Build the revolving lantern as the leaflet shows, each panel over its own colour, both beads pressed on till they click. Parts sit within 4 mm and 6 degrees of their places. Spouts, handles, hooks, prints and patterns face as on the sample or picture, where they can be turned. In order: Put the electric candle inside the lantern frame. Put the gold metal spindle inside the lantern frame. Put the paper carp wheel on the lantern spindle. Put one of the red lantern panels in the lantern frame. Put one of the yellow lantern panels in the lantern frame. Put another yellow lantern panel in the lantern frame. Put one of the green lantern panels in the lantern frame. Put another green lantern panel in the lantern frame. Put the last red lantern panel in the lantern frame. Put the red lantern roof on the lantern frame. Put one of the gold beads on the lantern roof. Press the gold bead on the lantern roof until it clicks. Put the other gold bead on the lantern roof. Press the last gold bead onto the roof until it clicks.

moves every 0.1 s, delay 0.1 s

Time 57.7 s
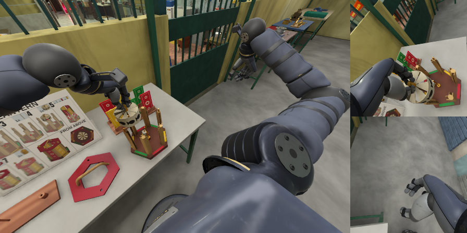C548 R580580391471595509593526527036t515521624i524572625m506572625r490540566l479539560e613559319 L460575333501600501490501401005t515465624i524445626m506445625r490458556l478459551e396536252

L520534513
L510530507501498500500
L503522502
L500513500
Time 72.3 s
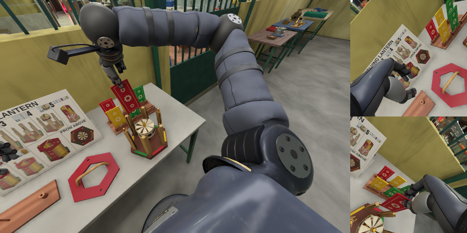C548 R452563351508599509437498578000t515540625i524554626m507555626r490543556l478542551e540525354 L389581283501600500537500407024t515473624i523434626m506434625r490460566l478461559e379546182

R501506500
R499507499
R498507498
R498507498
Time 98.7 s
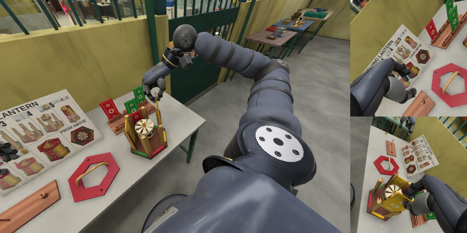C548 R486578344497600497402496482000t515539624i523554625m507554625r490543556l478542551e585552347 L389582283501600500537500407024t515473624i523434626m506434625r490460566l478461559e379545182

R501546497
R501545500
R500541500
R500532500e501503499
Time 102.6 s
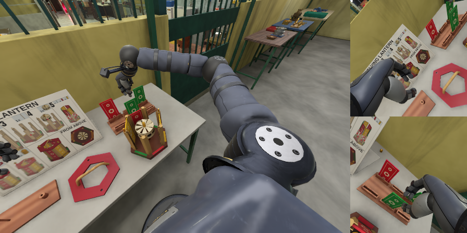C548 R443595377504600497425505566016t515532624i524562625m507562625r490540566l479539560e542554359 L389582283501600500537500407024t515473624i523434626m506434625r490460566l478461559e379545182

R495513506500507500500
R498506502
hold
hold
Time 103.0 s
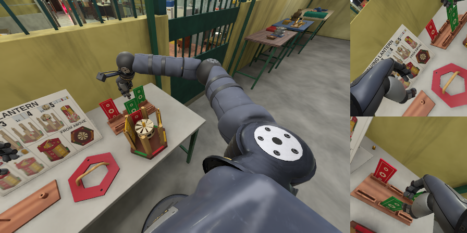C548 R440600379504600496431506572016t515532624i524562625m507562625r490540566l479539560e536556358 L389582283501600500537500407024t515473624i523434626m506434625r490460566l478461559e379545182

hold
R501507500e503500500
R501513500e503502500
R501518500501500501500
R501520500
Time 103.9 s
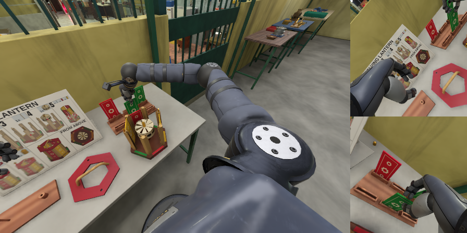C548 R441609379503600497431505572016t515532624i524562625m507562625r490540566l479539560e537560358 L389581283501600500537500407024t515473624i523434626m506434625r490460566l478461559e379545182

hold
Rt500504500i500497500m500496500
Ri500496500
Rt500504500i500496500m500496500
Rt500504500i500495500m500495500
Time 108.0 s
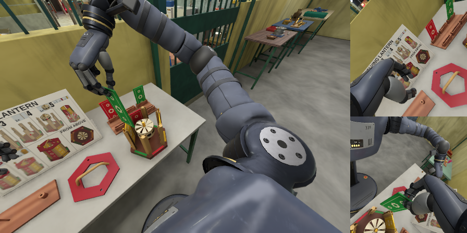C548 R457553322507600494452498412000t515539624i524554625m506554625r490543556l478542551e529545357 L389581283501600500537500407024t515473624i523434626m506434625r490460566l478461559e379545182

R500527499499487499500
R500516499500493499500
R500508499500497500500
R500503500500499500500
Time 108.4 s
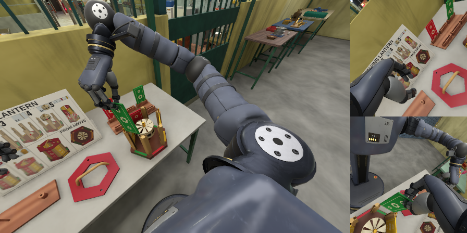C548 R457563321510599493468497405000t515539624i524554625m506554625r490543556l478542551e526553357 L389581283501600500537500407024t515473624i523434626m506434625r490460566l478461559e379545182

hold
hold
hold
hold
hold
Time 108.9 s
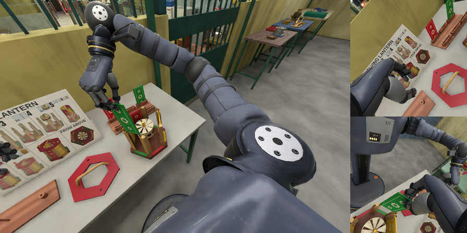C548 R457564322510599493468497405000t515539624i524554625m506554625r490543556l478542551e525554357 L389581283501600500537500407024t515473624i523434626m506434625r490460566l478461559e379545182

R500502501
R500504501e504498501
R500505500e505498501
R501505500t500508497i499496499m499495497e501503500
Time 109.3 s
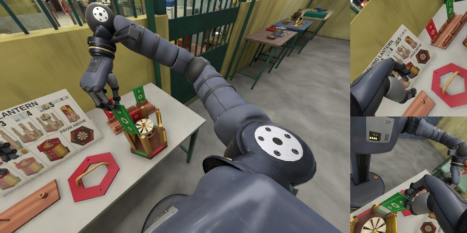C548 R457565322510599493468497405000t515539624i524554625m506554625r490543556l478542551e526553357 L389581283501600500537500407024t515473624i523434626m506434625r490460566l478461559e379545182

R499507500e500505500
R497508501
R498508501
R500507500
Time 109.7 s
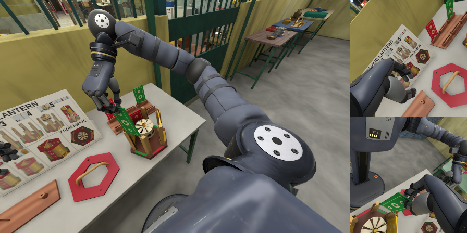C548 R457567322510599494468497405000t515539624i523554625m506553625r490543556l478542551e526555357 L389582283501600500537500407024t515473624i523434626m506434625r490460566l478461559e379545182

hold
R500501500
R500500500
hold
R501501500
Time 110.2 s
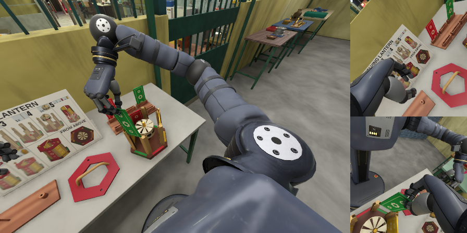C548 R457570322510599493468497405000t515539624i523554625m506554625r490543556l478542551e527556357 L389581283501600500537500407024t515473624i523434626m506434625r490460566l478461559e379545182

R503506499501500503500
R507513497502500505500
R512524496503499508500
R514533495503499510500
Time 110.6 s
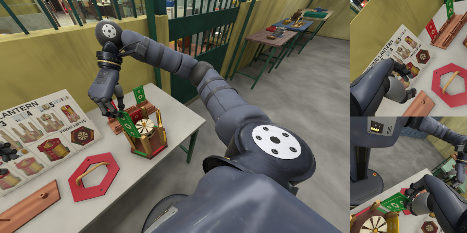C548 R459574321505600496468497405000t515539624i523554625m506554625r490543556l478542551e530558357 L389581283501600500537500407024t515473624i523434626m506434625r490460566l478461559e379545182

R510541497502500508500
R504546499
R501546500e512518497
R500541500
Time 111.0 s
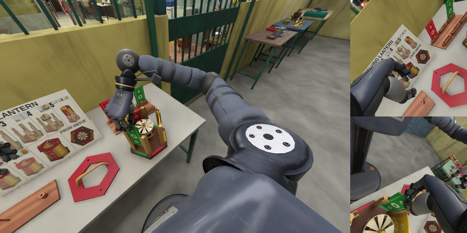C548 R461592320496600498469497405000t515539624i523554625m506554625r490543556l478542551e540568357 L389581283501600500537500407024t515473624i523434626m506434625r490460566l478461559e379545182

R500531500
R500523499
R500515500
R500510500
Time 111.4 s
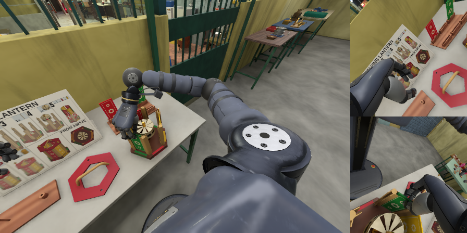C548 R462605320496600498469497405000t515539624i523554625m506554625r490543556l478542551e543574356 L389581283501600500537500407024t515473624i523434626m506434625r490460566l478461559e379545182

hold
hold
hold
Rt500507498m500497498
Rt500502500i500499500m500499500
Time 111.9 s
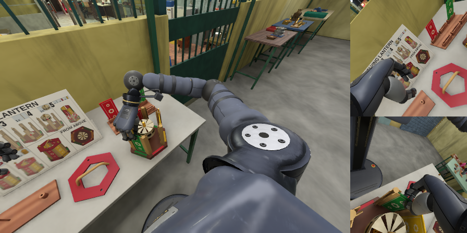C548 R462606320496600498469497405000t515539624i523554625m506553625r490543556l478542551e543575356 L389582283501600500537500407024t515473624i523434626m506434625r490460566l478461559e379545182

Rt500499500i500501500m500501500
Rt500498500i500502500m500502500
Rt500497500i500504500m500503500
Rt500496500i500505500m500504500
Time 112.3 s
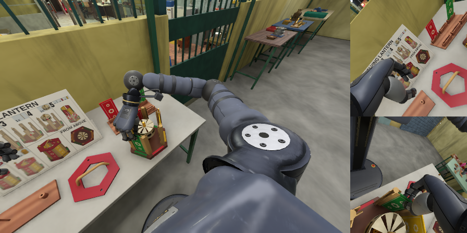C548 R462606320496600498469497405004t514537624i523555625m506555625r490543556l478542551e543575356 L389582283501600500537500407024t515473624i523434626m506434625r490460566l478461559e379545182

Ri500505500m500505500r500500503l501498503
Ri500504500r500499504l501497504
Rr500498507l500498504
Rt501499500r500499504l501498503
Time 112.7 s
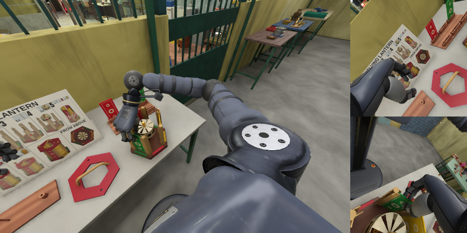C548 R462606320496600498469497405012t514533624i523561625m506560625r490542559l479540554e544575356 L389582283501600500537500407024t515473624i523434626m506434625r490460566l478461559e379545182

R500499500r500500504l501498503
R500492500m501501500r500500502l501499503
R500483500t500498500i500501500m501502500r500500502
R500472500501504500500r500500502
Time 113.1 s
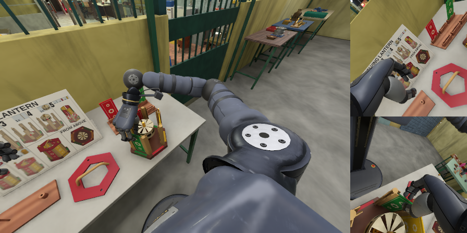C548 R462604320496600498469497405014t515533624i523561625m506561625r490541564l479538558e543575356 L389582283501600500537500407024t515473624i523434626m506434625r490460566l478461559e379545182

R500465500500510500500t500499500m500501500l500501501
R499467505500515500500r500499501
R498474512500519500500r500499501l500500501
R496483524499523500500l500500501e517486502
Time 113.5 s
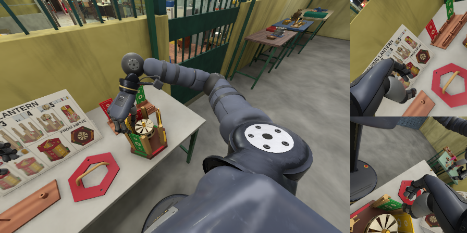C548 R461591322496600499454497411016t515531624i523562625m507562625r490540566l479539559e544569357 L389582283501600500537500407024t515473624i523434626m506434625r490460566l478461559e379545182

R494489535499526500500e518489501
R493495542499527500500e516492500
R493498545500527500500e513496499
R492499547500528500500e511497499
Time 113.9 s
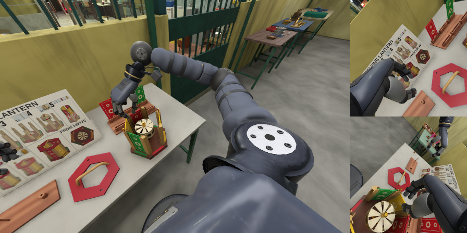C548 R459586337496600499424496435016t515531624i523562625m506562625r490540566l479539560e551564357 L389581283501600500537500407024t515473624i523434626m506434625r490460566l478461559e379545182

R491500547500528500500e507495500
R492501547500527500500
R492501547500527500500
R491503547500528500500
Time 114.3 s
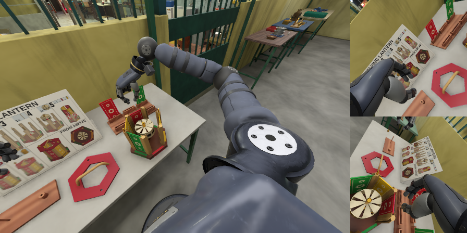C548 R455586358496600500404496472016t515531624i523562625m506562625r490540566l479539560e554563357 L389581283501600500537500407024t515473624i523434626m506434625r490460566l478461559e379545182

R491505546500528500500
R492508546500527500500
R492510545500527501500
R491512545501528501500
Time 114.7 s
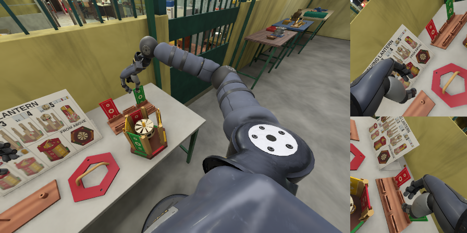C548 R452589378496600501401496513016t515531624i523562625m506562625r490540566l479539560e552562358 L389581283501600500537500407024t515473624i523434626m506434625r490460566l478461559e379545182

R491513545501528500500
R492515544500527500500e482500501
R492516542500526500500e479498501
R492514536501523500500
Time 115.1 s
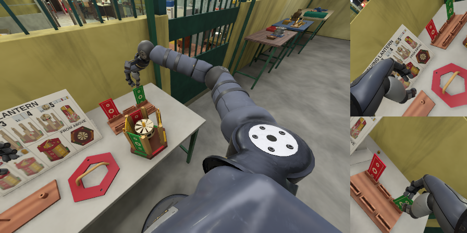C548 R448595397496600501414496551016t515531624i523562625m506562625r490540566l479539560e546563358 L389581283501600500537500407024t515473624i523434626m506434625r490460566l478461559e379545182

R493511529501519500500
R496508520501513500500
R498505512501508500500
R499503505501504500500
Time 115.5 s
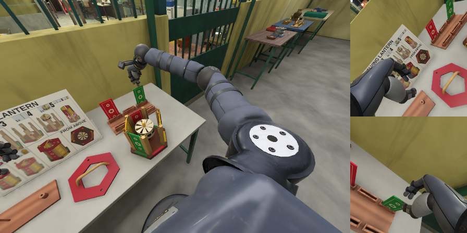C548 R446599409497600503430496571016t515531624i523562625m506562625r490540566l479539560e538563358 L389582283501600500537500407024t515473624i523434626m506434625r490460566l478461559e379545182

hold
R500500500
hold
R499501500
R499506500
R500513501499500500500
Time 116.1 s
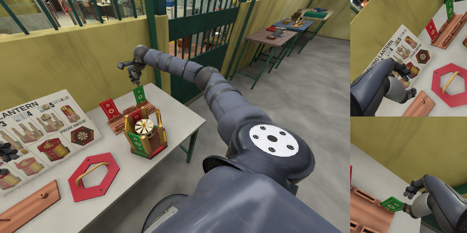C548 R446600410497600504431495572016t515531624i523562625m506562625r490540566l479539560e537563358 L389582283501600500537500407024t515473624i523434626m506434625r490460566l478461559e379545182

R500519501
R499520501
R499516500
R500511500
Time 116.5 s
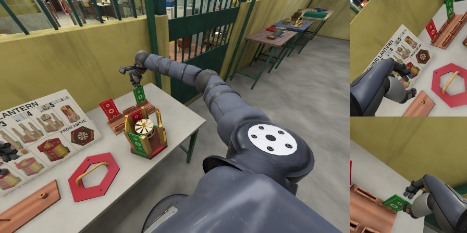C548 R445607410497600503431496572016t515531624i523562625m506562625r490540566l479539560e536566357 L389582283501600500537500407024t515473624i523434626m506434625r490460566l478461559e379545182

hold
hold
R500500499t500504500i500496500m500496500
Rt500505500i500495500m500495500
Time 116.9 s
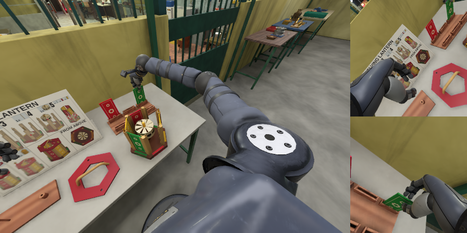C548 R445610410497600503431496572016t515531624i523562625m506562625r490540566l479539560e536567357 L389582283501600500537500407024t515473624i523434626m506434625r490460566l478461559e379545182

Ri500495500
Rt500504500i500494500m500495500
Rt500504500i500494500m500495500
Rt500504500i500494500m500495500
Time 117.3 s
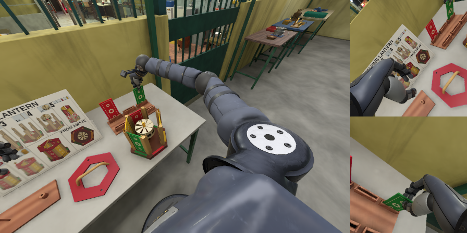C548 R445610410497600503431496572006t515536624i524557626m506557625r490540566l479539560e536567357 L389582283501600500537500407024t515473624i523434626m506434625r490460566l478461559e379545182

Rt500501500i500497500m500495500
Rt500504498i499497498m500499499r500500499l500500499
Rt501509497i499496498m499498498r500500497l501500497
Rt501511496
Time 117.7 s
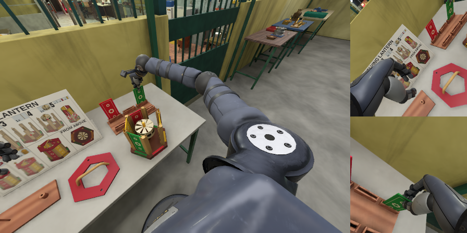C548 R445610410497600503431496572001t515536625i524553626m507553626r490540566l478539560e536567357 L389582283501600500537500407024t515473624i523434626m506434625r490460566l478461559e379545182

Ri499495499m499497499r500500497
R500499500i499495498m500496498r500500497l501501497
R500494500
R500486500r500500497
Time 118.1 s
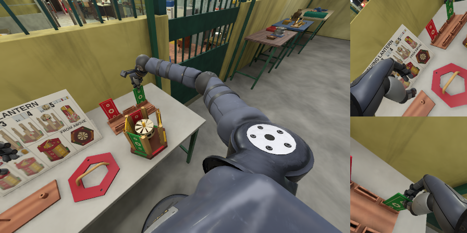C548 R445610410497600503431496572000t515539624i524553626m506554625r490540562l479539556e536567357 L389582283501600500537500407024t515473624i523434626m506434625r490460566l478461559e379545182

R500477500r500500497l500500498
R500470500
R501469500r500501497l500500498
R500472499e498484502
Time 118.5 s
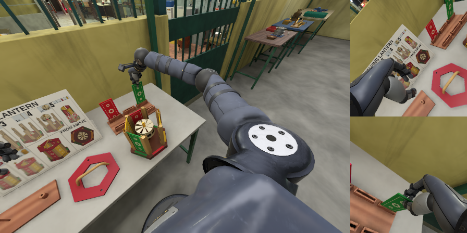C548 R445601410497600503431496573000t515538624i524553625m506554625r490540559l479540553e536564357 L389582283501600500537500407024t515473624i523434626m506434625r490460566l478461559e379545182

R500481499
R500488500r499501499l500501499
R500495500
hold
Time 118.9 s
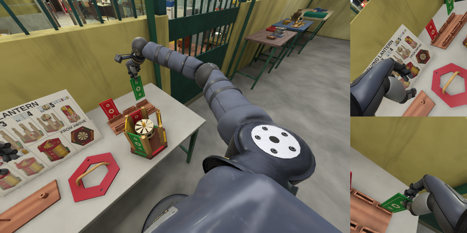C548 R446592410497600503431496572000t515539624i524553625m506554625r490541557l479540552e536559358 L389582283501600500537500407024t515473624i523434626m506434625r490460566l478461559e379545182

Rr500502499l500501499
R500500500
B501500500
B509500500
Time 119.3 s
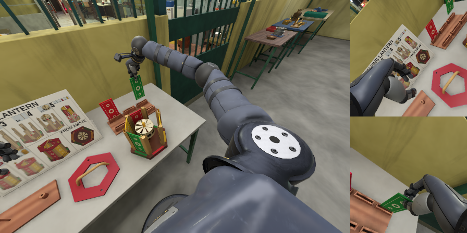C548 R445592410497600503431496572000t515539624i524553625m506554625r490543556l478542551e535559358 L389582283501600500537500407024t515473624i523434626m506434625r490460566l478461559e379545182

B523500500
L498501502500500500500 B538500501
B549500501
B555500502
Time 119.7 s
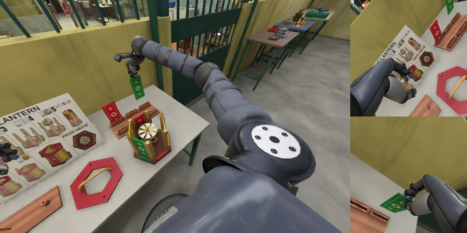C548 R445591410497600503431495572000t515539624i524553625m506554625r490543556l478542551e537559357 L388581283500600500537500407024t515473624i523434626m506434625r490460566l478461559e380545181

B554500501
B547500501
B535500501
B519500501
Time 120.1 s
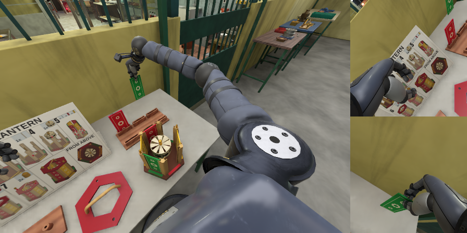C549 R446593410497600502431496572000t515539624i524553625m506554625r490543556l478542551e537559356 L389582282501600500537500407024t515473624i523434626m506434625r490460566l478461559e381545180

hold
hold
hold
hold
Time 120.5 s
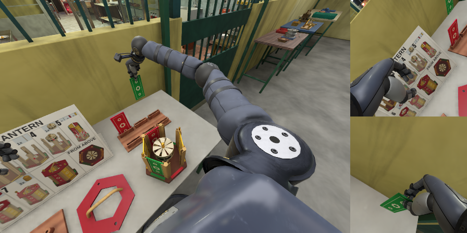C548 R445592410497600503431496572000t515539624i524553625m506554625r490543556l478542551e535559359 L389581283500600500537500407024t515473624i523434626m506434625r490460566l478461559e379545182

hold
hold
hold
hold
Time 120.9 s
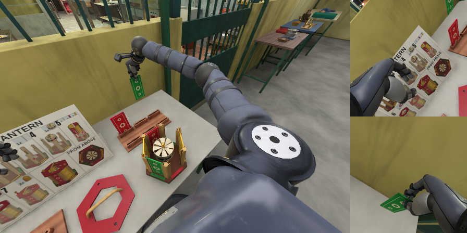C548 R445592410497600503431496572000t515539624i524553625m506554625r490543556l478542551e536559358 L389582283500600500537500407024t515473624i523434626m506434625r490460566l478461559e379545182

R503494495500496500500
R507488490500491500500
R514478482501484499500
R519470474501478499500
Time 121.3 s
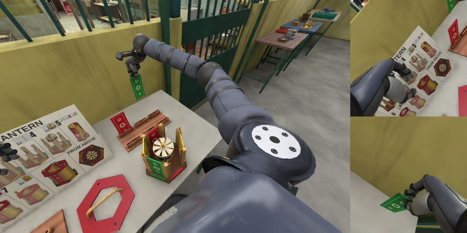C548 R448589407497600503425496566000t515539624i524553625m506554625r490543556l478542551e538559358 L389582283500600500537500407024t515473624i523434626m506434625r490460566l478461559e379545182

R521465470501475499500
R522464469501474499500
R522465468501473499500
R522467468501473499500
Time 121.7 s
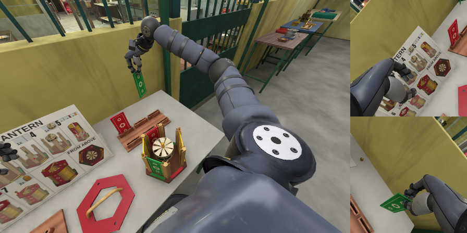C548 R456574394497600504406496534000t515539624i524553625m506554625r490543556l478542551e548556358 L389582283500600500537500407024t515473624i523434626m506434625r490460566l478461559e379545182

R524469466501472499500
R525473464501472500500e517492498
R526479463501473500500e517495497
R527485462501473500500e518498498
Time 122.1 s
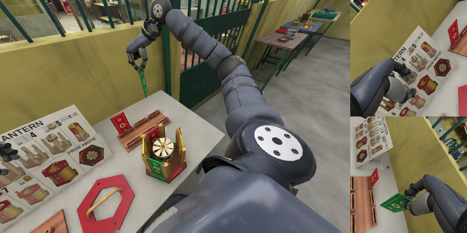C548 R467563380496600506400496494000t515539624i524553625m506554625r490543556l478542551e556553358 L389582283500600500537500407024t515473624i523434626m506434625r490460566l478461559e379545182

R529493460501473499500e519502497
R530497458501473499500e521503495
R530501457501472500500e521504494
R530503457501472500500
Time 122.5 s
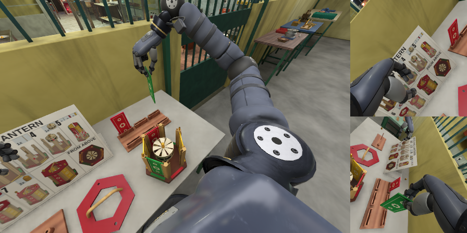C548 R479559362494600507411497455000t515539624i524553625m506554625r490543556l478542551e565553356 L389582283500600500537500407024t515473624i523434626m506434625r490460566l478461559e379545182

R530504457500473501500
R530506457500473501500
R530506458500473500500
R529506460500474500500i498494498
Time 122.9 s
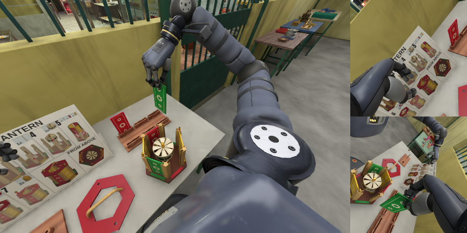C548 R492561344489599506435497424000t515539624i524553625m506554625r490543556l478542551e574555353 L389582283500600500537500407024t515473624i523434626m506434625r490460566l478461559e379545182

R525506465500478501500
R520506471500482501500e513499494
R514504480500487500500
R508502488500492500500
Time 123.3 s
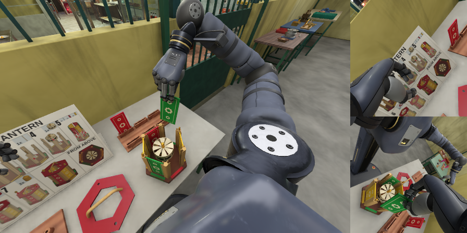C548 R501563330487599503461498408000t515538624i523553626m506554625r490543556l478542551e580555350 L389582283500600500537500407024t515473624i523434626m506434625r490460566l478461559e379545182

R503501495
R501500499
R500500500499500499500
hold
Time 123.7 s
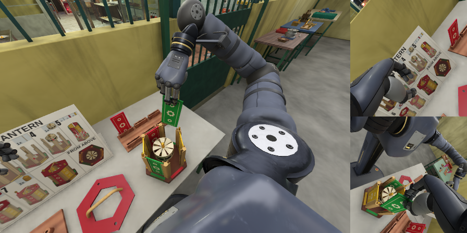C548 R503564328487599503466498406000t515538624i523553626m506554625r490543556l478542551e581555349 L389581283500600500537500407024t515473624i523434626m506434625r490460566l478461559e379545182

hold
R500500499500501500500
R501500497500502500500
R501500497
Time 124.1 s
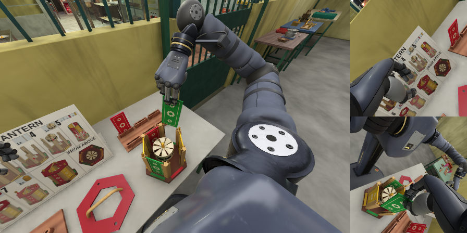C548 R503564327488599502465498406000t515538624i523553626m506554625r490543556l478542551e581555349 L389582283500600500537500407024t515473624i523434626m506434625r490460566l478461559e379545182

R500500497500502501500
hold
hold
hold
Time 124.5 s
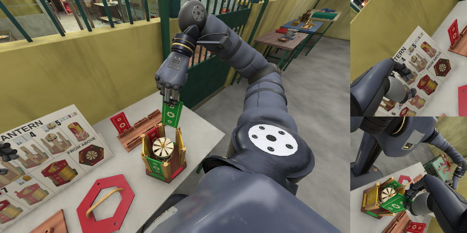C548 R503564326487599502463497407000t515538624i523553626m506554625r490543556l478542551e582555349 L389581283500600500537500407024t515473624i523434626m506434625r490460566l478461559e379545182

R500502501
R500504501
R500505501
R500506500
R502507499
